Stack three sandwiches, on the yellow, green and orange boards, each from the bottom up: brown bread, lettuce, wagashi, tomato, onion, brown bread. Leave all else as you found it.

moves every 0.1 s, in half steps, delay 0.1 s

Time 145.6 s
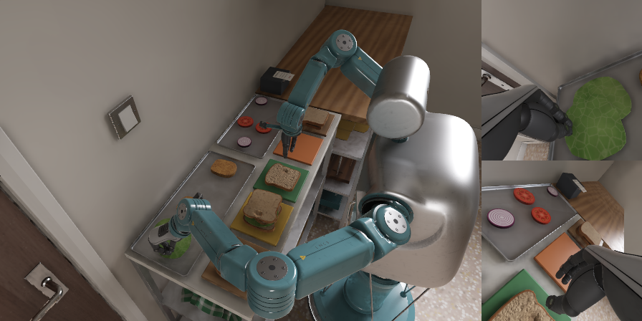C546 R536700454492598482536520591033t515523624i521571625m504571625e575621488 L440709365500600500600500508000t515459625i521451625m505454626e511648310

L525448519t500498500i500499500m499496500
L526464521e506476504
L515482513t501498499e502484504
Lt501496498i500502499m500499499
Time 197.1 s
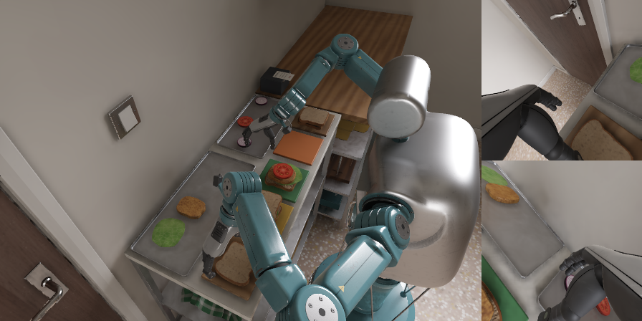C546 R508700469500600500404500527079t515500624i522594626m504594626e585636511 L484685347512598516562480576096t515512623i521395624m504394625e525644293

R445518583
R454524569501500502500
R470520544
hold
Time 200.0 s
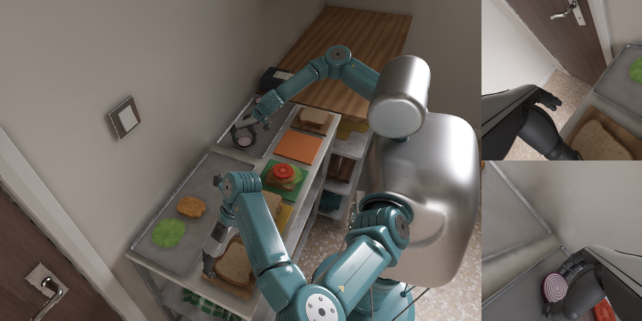C546 R496714486499600500404499527054t515512625i521581626m504581625e583646513 L484685347512598516562480576096t515512623i521395624m504394625e525644293

R500504500
Rm500498500
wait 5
R500502500
R500500500
R500492500
R500484500
R501470497
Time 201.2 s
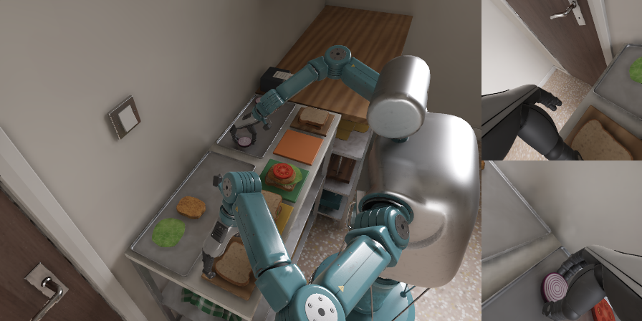C546 R497713486499600500404499527053t515513625i521581626m504581626e584645513 L484685347512598516562480576096t515512623i521395624m504394625e525644293

R504462494
R510460484
R518466473
R515478477
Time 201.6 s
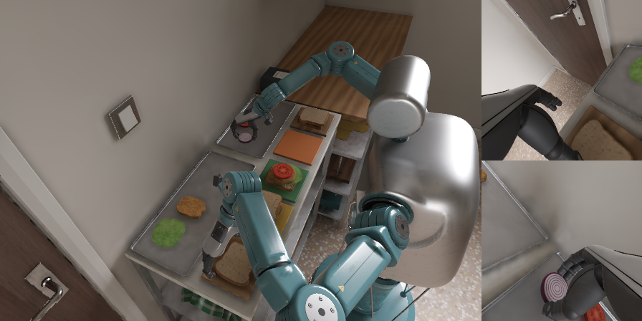C546 R499705483499600500404499527053t515513625i521581626m504581626e585641513 L484685347512598516562480576096t515512623i521395624m504394625e525644293

hold
hold
R500500500
hold
Rt501505499i500497499m500498499
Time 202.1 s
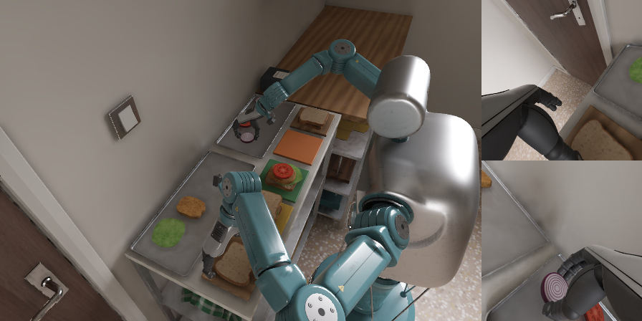C546 R500704481499600500404499527053t515513625i521581626m504580626e585641512 L484685347512598516562480576096t515512623i521395624m504394625e525644293

hold
hold
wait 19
Rt499505500
hold
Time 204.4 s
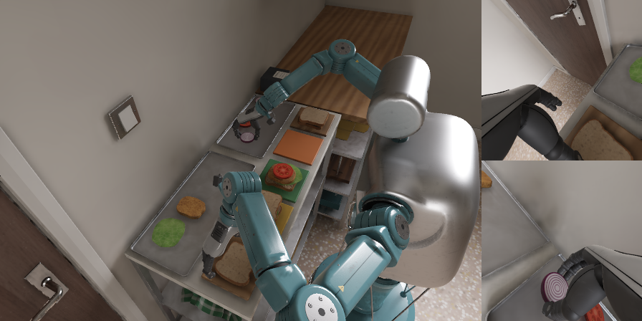C546 R500704482499600500404499527052t515513624i521580625m504580625e585641512 L484685347512598516562480576096t515512623i521395624m504394625e525644293

hold
hold
hold
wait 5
R513496480e499484494 L511512514494498505500t500491501i500506501m500504500
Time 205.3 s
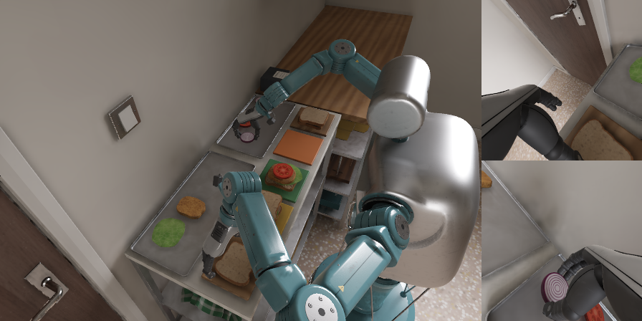C546 R500704482499600500404499527052t514513624i521580625m504580625e585641512 L484685347512598516562480576096t515512623i521395624m504394625e525644293

R525490461e501480493 L524526531485496510500t500486501i500512501m500510500
R538484441 L531532541478496515500t500486501i500514501m500512500
R546480431 L532534542475494517500t500494500i500506500m500512500
R553480421 L532536542474494519500t500496500i500504500m500505500e457464577
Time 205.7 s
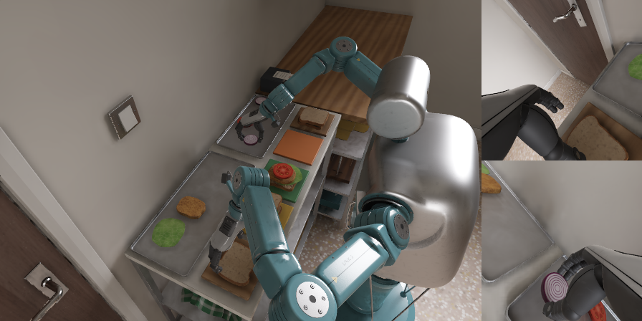C546 R505702473499600500404499527052t514513624i521580625m504580625e585636511 L488690352504600505561494579077t515498624i521408626m504404625e519640302

R554480416499500498500 L531538541476494519500i500499500m501500500e461456588
R556484415 L529540537480494514500t500493500i500503500m500501500e466462586
R556486415 L524540531486496509500t500499500i500501500m500503500e472478576
R556492415t501505500 L513528518494498505500t500496500i500502500m500502500e484490545
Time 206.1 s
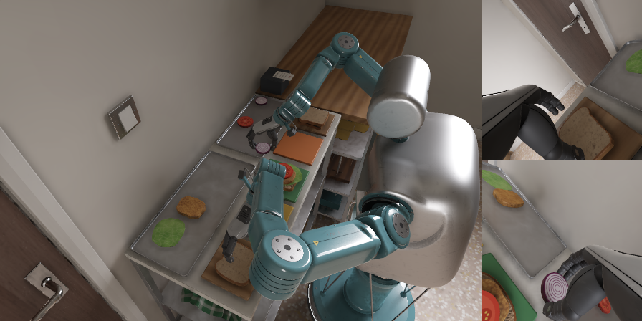C546 R517698455499600500404499527052t514513624i521580625m504580625e583630505 L494698360492599488557514581070t515494624i521410626m504408625e512632319

R554496416 Lt500503500m500502500
R549508427
R538516441
R523526464 Lt500501500
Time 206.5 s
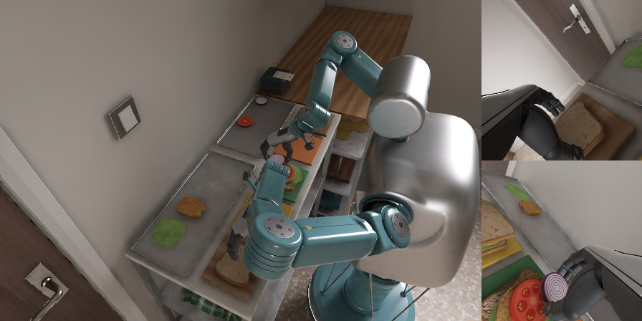C546 R527698439499600500404499527052t515513624i521580625m504580625e577627497 L495700361490599487556516581070t515495624i521411626m504410625e511632321

R510528484
R503520496499500498500
hold
hold
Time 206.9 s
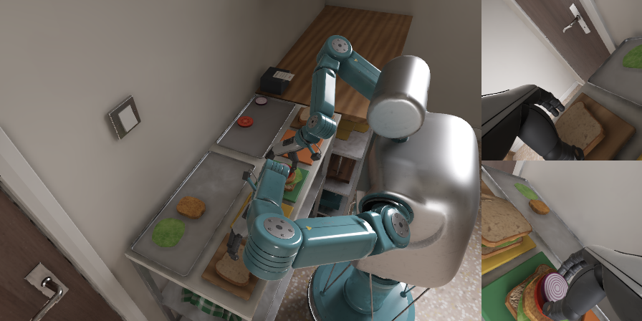C546 R530703435500600500404500527052t515513624i521580625m504580625e574629495 L495700361490599487556516581070t515496624i521411626m504410625e511632321

hold
Rt500502500i500499500m500499500 L499530498
R500498500t500499500i500499500m500499500 L496556497
R498492501i500501500m500501500 L495554494
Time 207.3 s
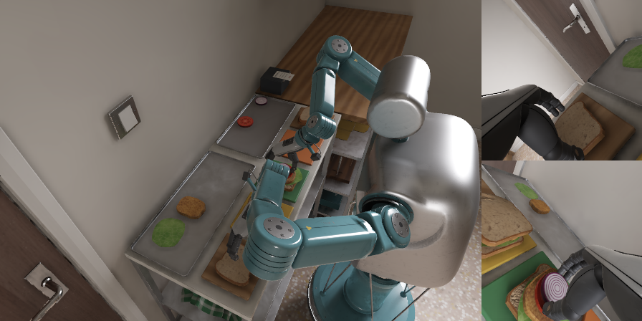C546 R530703436500600500404500527053t515513624i521580625m504580625e574629495 L495704361491599487556516581070t515496624i521411626m504410625e510635322

R500484504t500499500i500502500m500502500 L493532490500500500500
R509466518500504500500t500498500i500503500m500503500e526474512 L489512481
R519452540500510500500t500497500i500503500m500503500 L484504472
R532458569499520498500t500494500i500506500m500506500 L482500467
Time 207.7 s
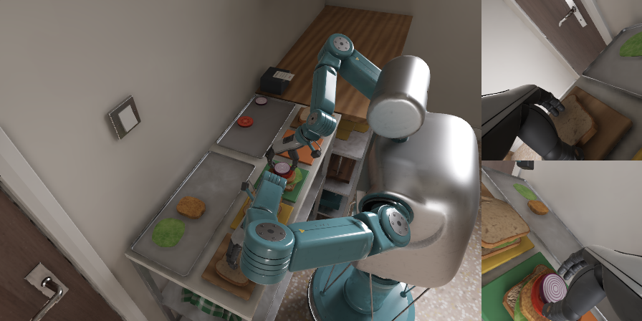C546 R530699437500600500404500528056t515511624i521582625m504582625e577627496 L493710359491599487556516581070t515496624i521411626m504410625e509637321

R540474592496528497500 L481500465
R546486602494534496500 L479500466
R544490599496536495500 L482498469e516500470
R534492579496532497500 L489490483e512492483
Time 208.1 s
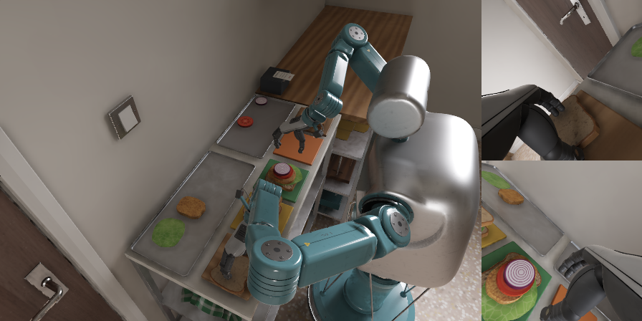C546 R539692457501600496412503548067t515506625i521588625m504588625e595626512 L489710351491599487556516581070t515496624i521411626m504410625e513639311

R525494557499524498500 L498484496e505494497
R513496531499514498500 L501488502
hold
hold
